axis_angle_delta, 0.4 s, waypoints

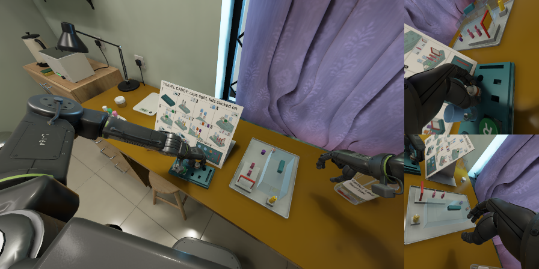R 419 -301 964, 0 0 -100, 88 48 0, 31, tips 12 18 104, 20 61 105, 6 61 105, -8 34 55, -18 32 50. L 435 121 795, -2 3 -100, -60 80 4, 24, tips 13 -22 104, 20 -58 105, 5 -58 105, -9 -36 48, -18 -32 46. Base. Head 14 49. Camera 129 19 1370, 64 16 -75, 25 -97 0

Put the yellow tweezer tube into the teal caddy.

right position: 0.0 0.0 0.0; gripper: 3.0; thumb: 0.0 -0.1 0.0; middle: 0.0 0.0 0.0; ring: 0.0 0.0 0.0; little: 0.1 0.0 -0.1
left position: -0.2 -1.3 5.7; rotation: 0.04 -0.13 -0.99 3.9; gripper: 2.6; thumb: 0.0 0.2 0.0; index: 0.0 -0.1 0.0; middle: 0.0 -0.1 0.0; ring: 0.0 0.3 0.6; little: 0.0 0.0 0.2
base: 0.0 0.0 0.0
head: -0.2 0.0
